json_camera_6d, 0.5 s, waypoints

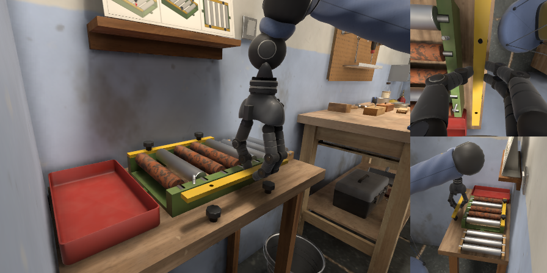R 120 76 516, -4 96 26, 60 23 -76, 18, tips 0 -21 176, 15 20 178, -15 20 178. Base. Camera 298, 2 -96 -27
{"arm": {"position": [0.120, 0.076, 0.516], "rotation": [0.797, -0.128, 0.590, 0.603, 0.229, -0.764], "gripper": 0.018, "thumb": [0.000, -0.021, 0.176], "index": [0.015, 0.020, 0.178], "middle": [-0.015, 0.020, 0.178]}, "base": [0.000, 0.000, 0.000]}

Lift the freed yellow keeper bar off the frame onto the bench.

{"arm": {"position": [0.123, 0.119, 0.523], "rotation": [0.800, -0.129, 0.586, 0.599, 0.221, -0.770], "gripper": 0.003, "thumb": [0.000, -0.011, 0.173], "index": [0.015, 0.011, 0.176], "middle": [-0.015, 0.012, 0.176]}, "base": [0.000, 0.000, 0.000]}
